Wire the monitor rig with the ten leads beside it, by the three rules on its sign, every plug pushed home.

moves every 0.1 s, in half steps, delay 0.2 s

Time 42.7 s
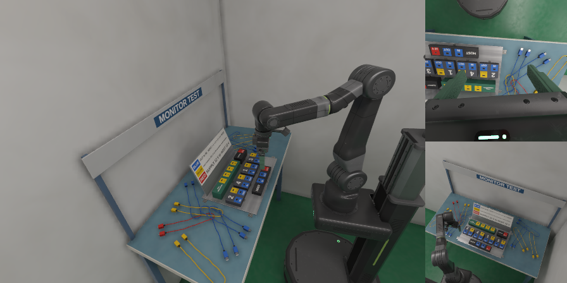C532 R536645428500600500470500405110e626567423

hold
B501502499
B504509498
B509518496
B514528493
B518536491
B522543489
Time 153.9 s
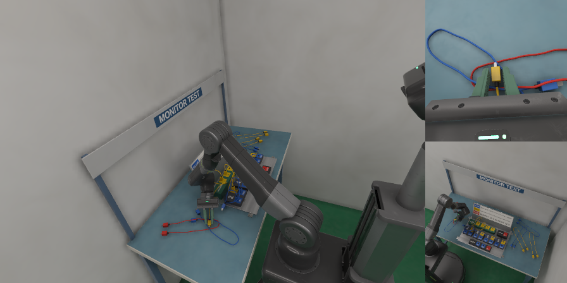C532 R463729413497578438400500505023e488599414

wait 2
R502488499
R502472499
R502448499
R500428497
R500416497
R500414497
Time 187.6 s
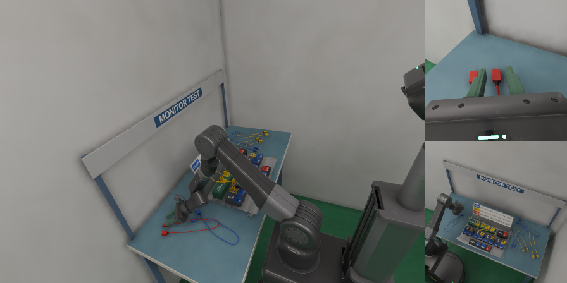C532 R405723417414550492491500600035e483603412

R490528497
R497516500
R500506500
hold
hold
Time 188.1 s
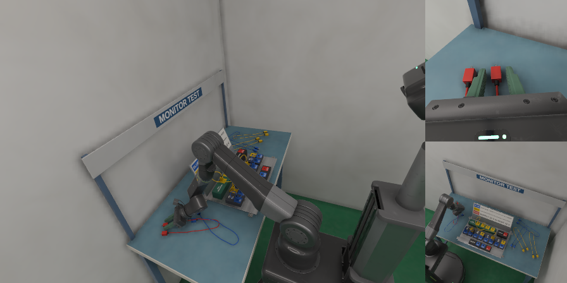C532 R402730417414550492491500600035e478610413

R502498499500500500465
hold
hold
hold
hold
hold
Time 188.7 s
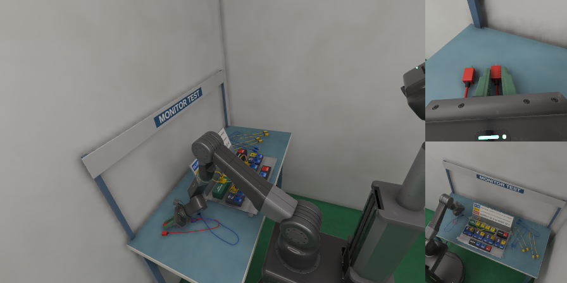C532 R402730417414550492491500600017e478610413

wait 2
R502480499
R502456499
R505418497
R510386493
R518368490
R521366488
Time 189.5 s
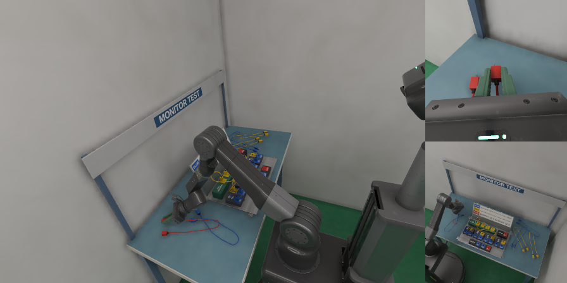C532 R403718417414550492491500600017e482602410

R527366483
R534368479
R540370477
R544372476
R549374473
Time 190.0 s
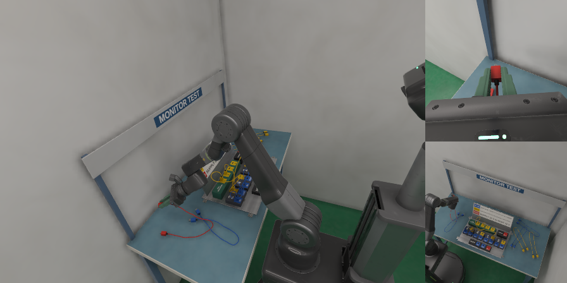C532 R409686413414550492491500600017e503576393

R549374473
R549374473
R548372474
R546372475
R542372476
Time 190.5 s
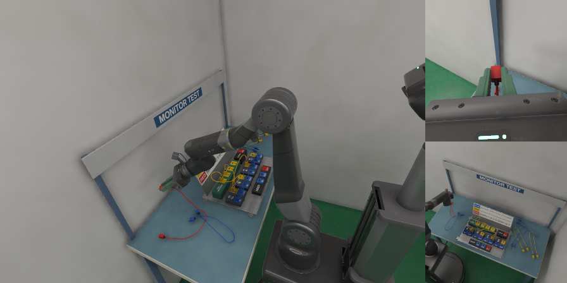C532 R423649406414550492490500600017e531560373

R537370479
R532368483
R527372486
R521380488
R514396492507496500500
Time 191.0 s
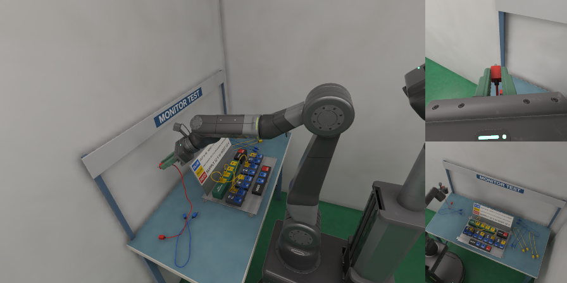C532 R433614401414550492491500600017e558557359

R509412496516492501500
R505430497520490501500
R503442498520490501500
R502456499517492500500
R503466500513494501500
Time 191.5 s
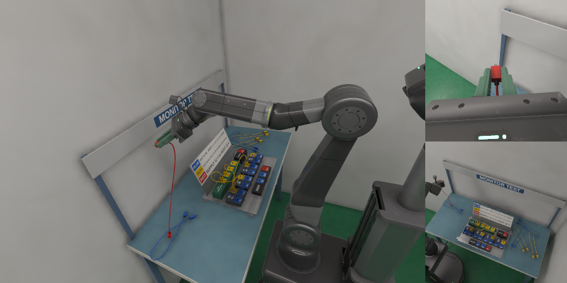C532 R436592399414550493486491599017e566558355

R500472500513494501500
R500474500510494500500
R500480500507496500500
R500486500506498501500
hold
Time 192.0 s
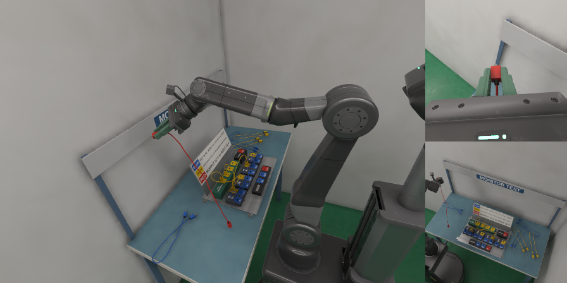C532 R436582399414551494479477595017e567558355

hold
hold
hold
hold
R498500501
